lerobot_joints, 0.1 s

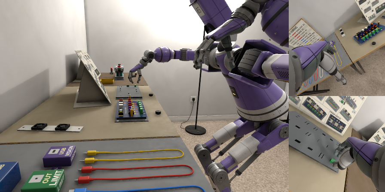R joints 124 82 -89 96 -100 54 -164, 553 -439 52, 0 0 -100, 100 1 0, 24, tips 15 27 124, 23 66 125, 6 66 125, -10 40 66. L joints 148 97 -62 127 100 -100 31, 348 367 259, 0 0 -100, -100 0 0, 96, tips 15 12 123, 21 -106 124, 4 -106 125, -13 -107 122. Torso joints 283. Base. Camera 633 942 317, -10 -96 -26, -99 10 1
{"right_j1.pos": 123.8, "right_j2.pos": 82.1, "right_j3.pos": -88.8, "right_j4.pos": 96.2, "right_j5.pos": -100.1, "right_j6.pos": 53.7, "right_j7.pos": -163.5, "right_grip.pos": 25, "right_thumb_x.pos": 14.8, "right_thumb_y.pos": 27.3, "right_thumb_z.pos": 124.0, "right_index_x.pos": 23.3, "right_index_y.pos": 66.4, "right_index_z.pos": 125.0, "right_middle_x.pos": 6.0, "right_middle_y.pos": 66.3, "right_middle_z.pos": 125.4, "right_ring_x.pos": -9.9, "right_ring_y.pos": 40.0, "right_ring_z.pos": 65.9, "left_j1.pos": 147.6, "left_j2.pos": 97.4, "left_j3.pos": -61.6, "left_j4.pos": 127.5, "left_j5.pos": 100.0, "left_j6.pos": -99.8, "left_j7.pos": 31.3, "left_grip.pos": 100, "left_thumb_x.pos": 15.1, "left_thumb_y.pos": 12.3, "left_thumb_z.pos": 123.0, "left_index_x.pos": 21.1, "left_index_y.pos": -105.7, "left_index_z.pos": 124.2, "left_middle_x.pos": 3.9, "left_middle_y.pos": -106.4, "left_middle_z.pos": 125.1, "left_ring_x.pos": -12.5, "left_ring_y.pos": -106.9, "left_ring_z.pos": 121.5, "t1.pos": 282.7, "forward.pos": 0.0, "left.pos": 0.0, "turn_left.pos": 0.0}

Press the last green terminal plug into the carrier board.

{"right_j1.pos": 122.7, "right_j2.pos": 82.2, "right_j3.pos": -89.3, "right_j4.pos": 96.2, "right_j5.pos": -100.5, "right_j6.pos": 52.3, "right_j7.pos": -163.3, "right_grip.pos": 25, "right_thumb_x.pos": 14.9, "right_thumb_y.pos": 26.6, "right_thumb_z.pos": 124.0, "right_index_x.pos": 23.3, "right_index_y.pos": 66.5, "right_index_z.pos": 125.0, "right_middle_x.pos": 6.0, "right_middle_y.pos": 66.4, "right_middle_z.pos": 124.7, "right_ring_x.pos": -9.9, "right_ring_y.pos": 39.9, "right_ring_z.pos": 65.9, "left_j1.pos": 147.6, "left_j2.pos": 97.4, "left_j3.pos": -61.6, "left_j4.pos": 127.5, "left_j5.pos": 100.0, "left_j6.pos": -99.8, "left_j7.pos": 31.3, "left_grip.pos": 100, "left_thumb_x.pos": 15.1, "left_thumb_y.pos": 12.0, "left_thumb_z.pos": 123.1, "left_index_x.pos": 21.1, "left_index_y.pos": -105.7, "left_index_z.pos": 124.2, "left_middle_x.pos": 4.0, "left_middle_y.pos": -106.5, "left_middle_z.pos": 125.0, "left_ring_x.pos": -12.5, "left_ring_y.pos": -106.9, "left_ring_z.pos": 121.5, "t1.pos": 282.7, "forward.pos": 0.1, "left.pos": 0.1, "turn_left.pos": 0.0}
